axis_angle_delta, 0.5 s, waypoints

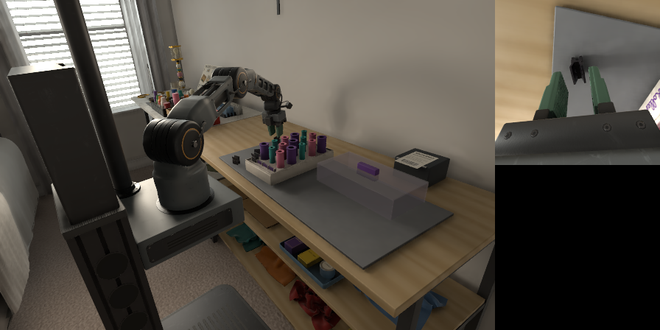R 641 292 63, 14 3 -99, 25 -97 0, 30. Base. Camera -175 -673 510, 50 75 -43, 81 -59 -8

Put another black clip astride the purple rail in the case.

position: 0.2 -0.1 -3.0; rotation: -1.00 -0.09 0.04 0.4; gripper: 1.3
base: 0.0 0.0 0.0
